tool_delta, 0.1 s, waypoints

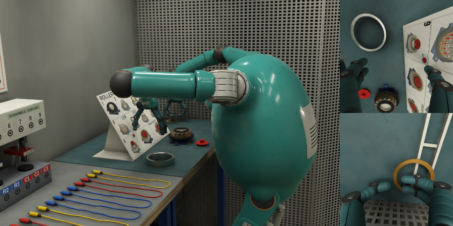R 15 551 2171, 1 100 1, -98 1 22, 19, tips 0 -19 129, 12 17 131, -12 18 131. L -100 464 1641, 0 100 0, -87 0 48, 123, tips 0 71 146, 12 -69 147, -12 -70 146. Base. Camera 577, -1 24 97, 100 3 0

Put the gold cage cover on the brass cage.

R500500525500500499499t500500500i500499501m500500500 L500500499500500499501t500500500i500500500m500500500 B500500500
